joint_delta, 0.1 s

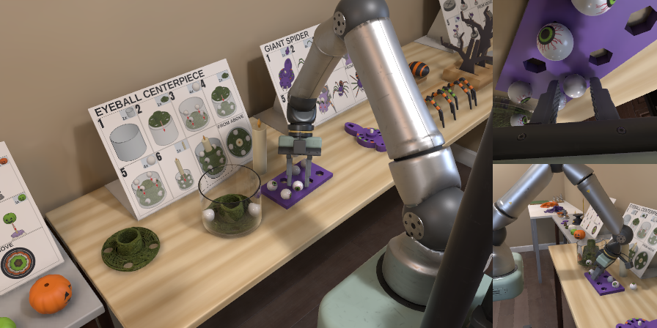R joints 16 41 -4 106 19 62 16, 447 -78 31, -34 37 -86, -74 -67 0, 35. Torso joints 508. Base. Camera -196 608 788, 63 -50 -60, -64 -76 -4

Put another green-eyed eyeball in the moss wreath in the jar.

R506508503494505509496465 B500500500
